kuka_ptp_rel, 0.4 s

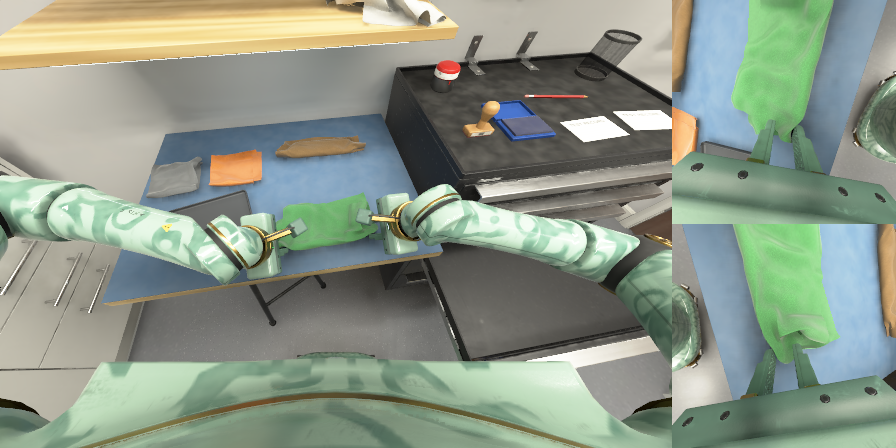R joints 58 42 -73 131 64 -93 7, 427 -88 850, 41 30 -86, 87 15 47, 25. L joints 85 42 -108 140 61 -98 53, 389 123 851, 49 -13 -86, -87 -15 -47, 25. Torso joints 281. Base. Head 0 58. Camera 159 0 1301, 53 0 -85, 0 -100 0

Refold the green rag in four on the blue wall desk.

R: PTP_REL {A1 0.47, A2 0.14, A3 0.17, A4 0.86, A5 0.49, A6 -0.83, A7 0.60}
R: GRIP(28.2)
L: PTP_REL {A1 0.57, A2 0.16, A3 0.37, A4 0.66, A5 1.11, A6 -0.53, A7 0.28}
L: GRIP(28.3)
